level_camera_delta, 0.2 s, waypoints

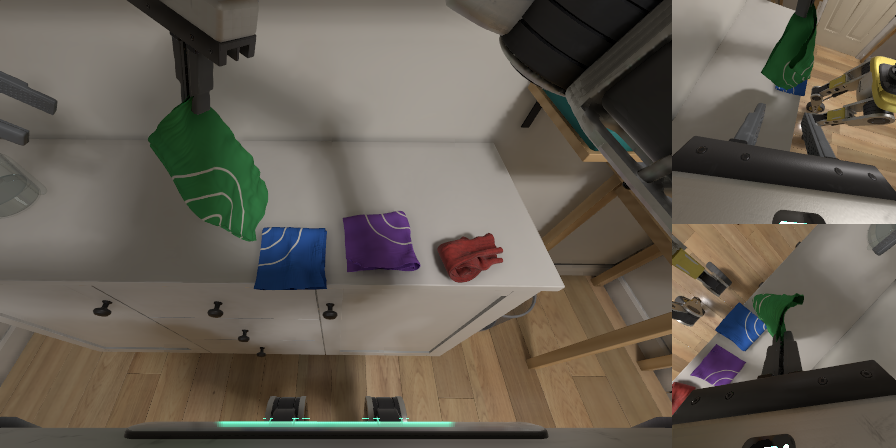R -161 175 303, -34 94 0, -80 -29 52, 3. L -364 192 294, 74 67 4, 6 0 -100, 51. Base. Head 0 54. Camera 1286, 0 81 58, 100 0 0

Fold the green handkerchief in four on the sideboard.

R500500500503488500501 L515505495500500499500 B501500500 E503497
